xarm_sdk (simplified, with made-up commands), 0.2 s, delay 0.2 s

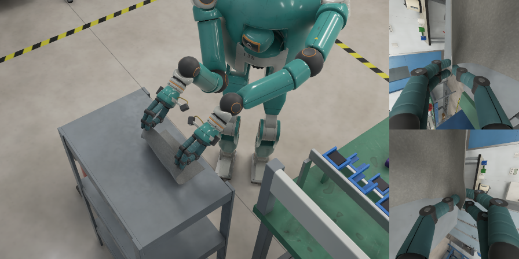R 595 -337 998, 72 -44 -54, 47 -27 84, 0, tips 0 2 144, 12 25 145, -12 12 148. L 718 -200 997, 65 -52 -56, -43 35 -83, 0, tips 0 1 145, 12 -13 148, -12 -14 148. Camera 1505 -39 2152, -62 -10 -78, -17 99 1
right.set_servo_cartesian([594.6, -337.2, 998.4, 122.7, 1.0, 59.0])
right.set_gripper_position(0)
right.move_thumb(0.0, 2.1, 143.7)
right.move_index(11.5, 24.6, 145.2)
right.move_middle(-11.5, 11.8, 148.0)
left.set_servo_cartesian([718.4, -200.2, 996.8, -123.7, 0.3, -129.3])
left.set_gripper_position(0)
left.move_thumb(0.0, 1.3, 145.3)
left.move_index(11.5, -13.4, 147.6)
left.move_middle(-11.5, -14.3, 147.5)

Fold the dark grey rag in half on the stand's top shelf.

right.set_servo_cartesian([601.9, -344.9, 973.4, 122.1, 0.6, 59.1])
right.move_thumb(0.0, 13.9, 136.8)
right.move_index(11.5, 20.4, 144.2)
right.move_middle(-11.5, -4.7, 141.1)
left.set_servo_cartesian([725.6, -206.5, 972.4, -122.8, 0.5, -128.8])
left.move_thumb(0.0, -13.8, 137.2)
left.move_index(11.5, 1.6, 141.5)
left.move_middle(-11.5, 0.9, 141.4)
